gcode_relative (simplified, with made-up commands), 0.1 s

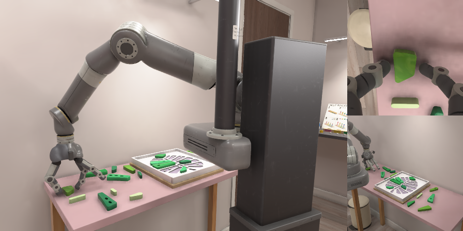R 397 537 876, 0 -2 -100, 27 -96 2, 46, tips 0 -36 176, 30 125 157, 0 33 178, -30 125 156. Base. Camera -535 515 1259, 91 -41 -12, -41 -91 1

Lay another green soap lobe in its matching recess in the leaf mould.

G91 G1 X0.1 Y0.2 Z-0.4 A0.0 B0.0 C-0.2 S42.8
M100 (thumb) 0.0 3.1 0.2
M100 (middle) 0.0 -4.8 0.3
